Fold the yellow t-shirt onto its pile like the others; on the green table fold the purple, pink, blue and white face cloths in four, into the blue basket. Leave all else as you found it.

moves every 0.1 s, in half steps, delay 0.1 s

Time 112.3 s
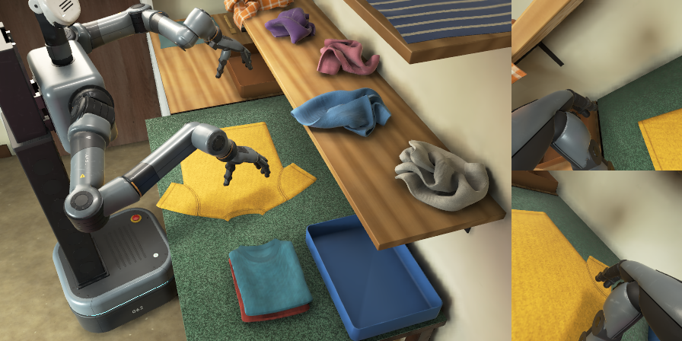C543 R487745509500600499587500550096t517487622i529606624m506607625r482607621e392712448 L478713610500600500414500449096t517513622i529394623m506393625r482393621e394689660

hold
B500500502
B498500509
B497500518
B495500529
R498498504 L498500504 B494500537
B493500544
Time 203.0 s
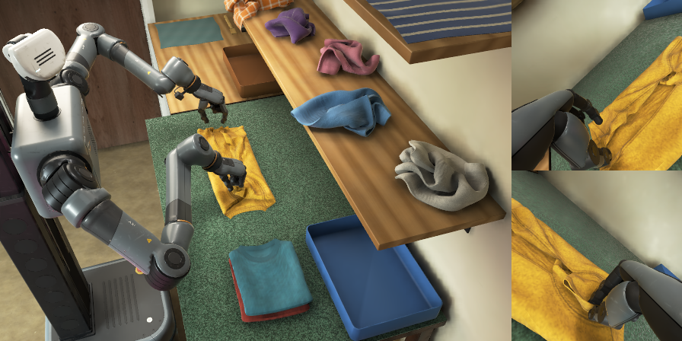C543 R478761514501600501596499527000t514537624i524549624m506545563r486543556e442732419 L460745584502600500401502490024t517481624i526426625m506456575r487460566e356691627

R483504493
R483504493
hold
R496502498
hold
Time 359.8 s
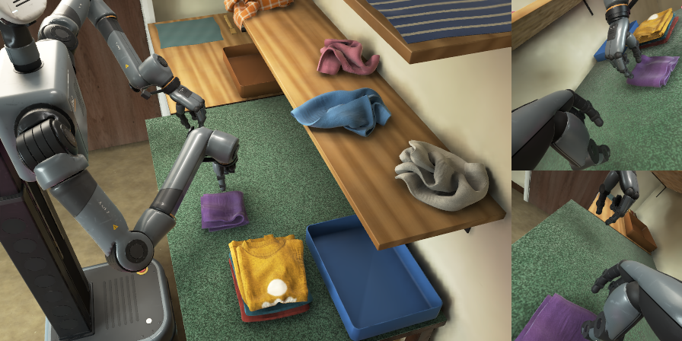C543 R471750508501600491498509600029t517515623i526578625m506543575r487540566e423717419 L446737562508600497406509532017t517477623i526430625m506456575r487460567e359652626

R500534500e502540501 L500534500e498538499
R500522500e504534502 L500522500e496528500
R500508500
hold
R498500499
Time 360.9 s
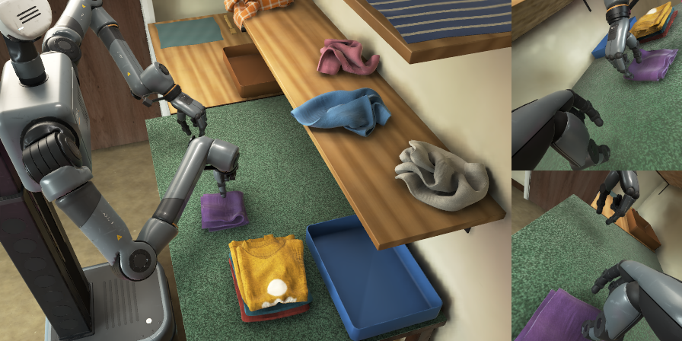C543 R471756508501600491498509600027t517517623i526577625m506543575r487540566e423726419 L446743562508600497406509532017t517477623i526430625m506456575r487460567e358660626

R503516499497498501500t500499500i500501500
R502516501i500501500
R500518500t500498500
R500518500500498500500m500500501
R503516499
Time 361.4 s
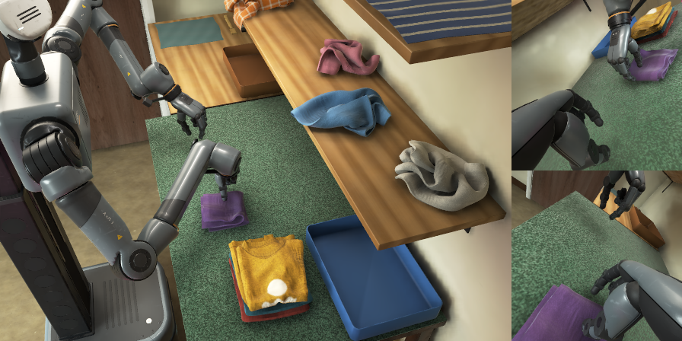C543 R471761508500600490497510599025t517518623i526575625m506543574r487540566e423726419 L446743562508600497406509532017t517477623i526430625m506456575r487460567e358660626

R503514499498498499500
R501510498
R500506500
hold
hold
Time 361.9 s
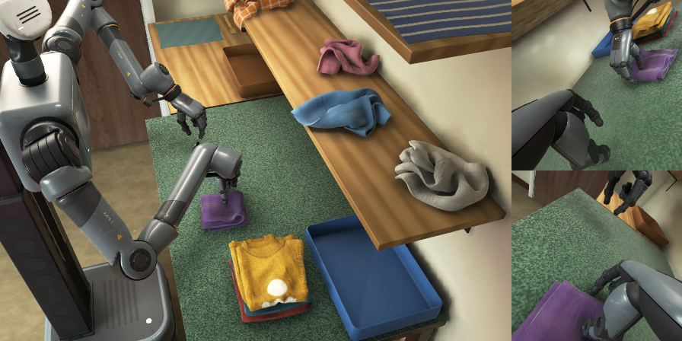C543 R472764508501599489495511599025t517518623i526575625m506543575r487540566e423726420 L446743562508600497406509532017t517477623i526430625m506456575r487460567e358660626

hold
R501504498
R501506498
Rt499499501
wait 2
R502504496502500501500t499505500i499495500
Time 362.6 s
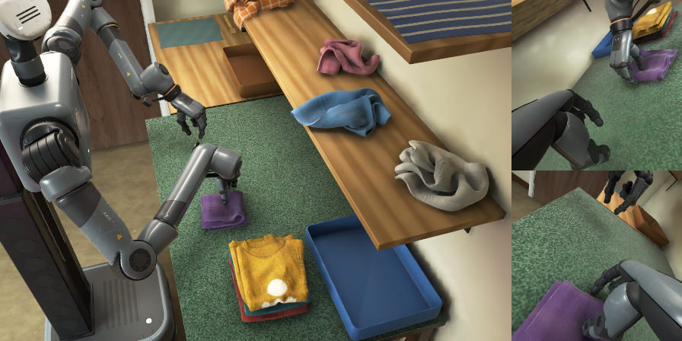C543 R472764507501599489495511599025t517518624i526575625m506543575r487540566e423726420 L446743562508600497406509532017t517477623i526430625m506456575r487460567e358660626

R502504494504500502500t500506500
R500504494i500494500
R500504494t499506500i499494500
R500506494502500501500t499506500i499494500
R500506494t500506500i500494500
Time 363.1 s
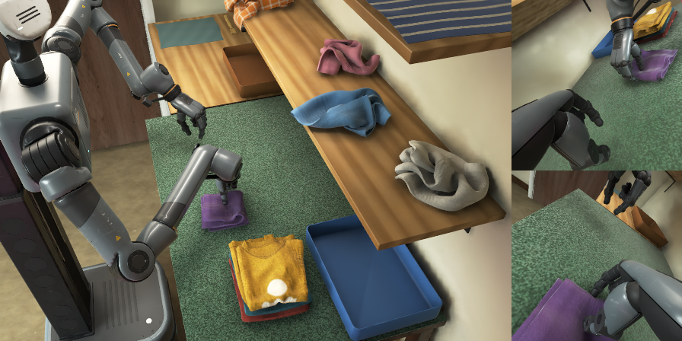C543 R472764506500600490495510599016t517523624i525568625m506543575r487540566e422726419 L446743561508600497406509532017t517477623i526430625m506456575r487460567e358660626

R500506494t500506499i500493499
R502506494t500507499i499492499
R500508494t500507499
R500506494t499501500i499494500
Rt500505499i500495499m500500499
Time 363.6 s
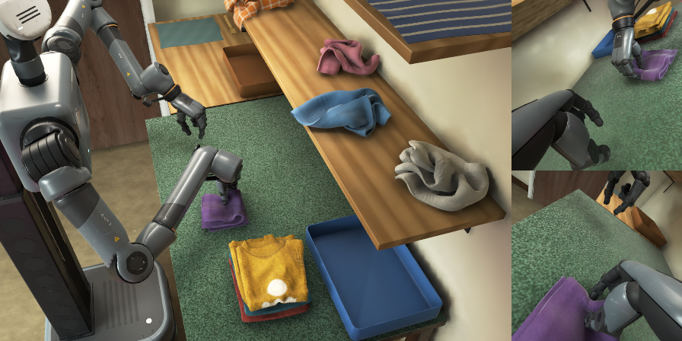C543 R472764505500600491495509599009t517528624i525563625m506543575r487540566e421726418 L446743562508600497406509532017t517477623i526430625m506456575r487460567e358660626

Rt500510498i499490497m500500497r500500498
Rt501516496i499485494r500500497
Rm500500497
Rm500500497r500500497
Rm500500497r500500497
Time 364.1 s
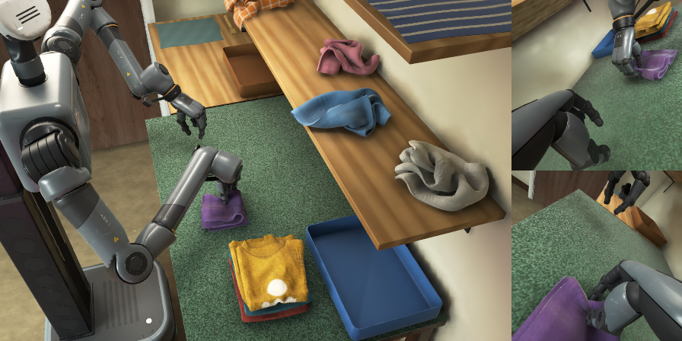C543 R472764504500600491495509599002t516531623i524556624m506543572r487540563e421726417 L446743561508600497406509532017t517477623i526430625m506456575r487460567e358660626

Rm500500497
Rm500500497r500500497
Rm500500497
Rm500500497r500501497
Rm500500497
